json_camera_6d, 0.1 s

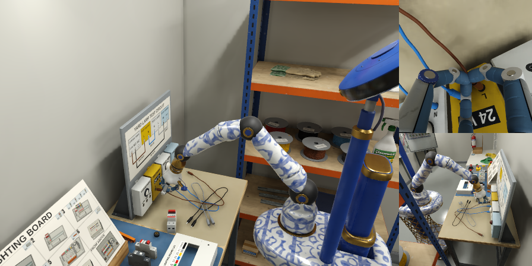R -162 282 1498, -35 77 53, -92 -20 -33, 0, tips 0 1 131, 8 6 131, -8 6 131. Base. Camera 1013, 1 -89 -46
{"arm": {"position": [-0.162, 0.282, 1.498], "rotation": [0.154, 0.604, -0.782, -0.922, -0.196, -0.333], "gripper": 0.000, "thumb": [0.000, 0.001, 0.131], "index": [0.008, 0.006, 0.131], "middle": [-0.008, 0.006, 0.131]}, "base": [0.000, 0.000, 0.000]}

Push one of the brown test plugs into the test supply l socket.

{"arm": {"position": [-0.163, 0.281, 1.497], "rotation": [0.142, 0.630, -0.763, -0.901, -0.238, -0.364], "gripper": 0.005, "thumb": [0.000, 0.013, 0.121], "index": [-0.007, -0.004, 0.118], "middle": [0.007, -0.004, 0.118]}, "base": [0.000, 0.000, 0.000]}
